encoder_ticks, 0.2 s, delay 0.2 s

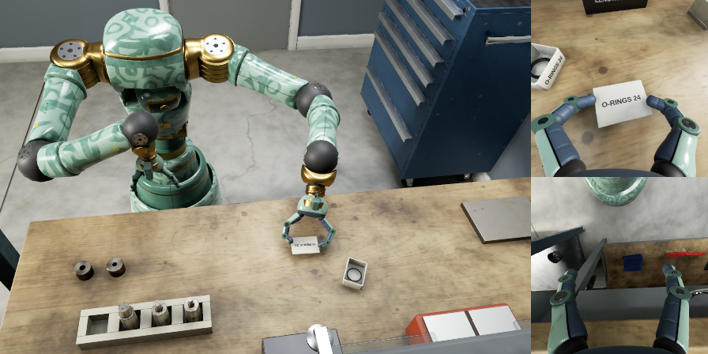R joints 83 16 -63 110 82 -115 -2, 358 6 870, 0 0 -100, 0 100 0, 83, tips 0 -50 96, 0 49 97. L joints 80 61 -57 83 -100 52 -92, 581 299 917, 75 -26 -61, -33 -94 0, 46, tips 0 31 88, 0 -26 86. Torso joints 240. Camera 987 134 1585, -66 13 -74, 15 99 4
2991,2235,1326,3300,2976,735,2025,83,0,-50,96,0,49,97,2960,2739,1394,2989,908,2637,1005,46,0,31,88,0,-26,86,240

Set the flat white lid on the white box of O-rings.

2990,2235,1325,3300,2976,735,2025,83,0,-49,96,0,49,97,2971,2736,1397,2985,910,2649,1004,31,0,26,87,0,-18,84,240
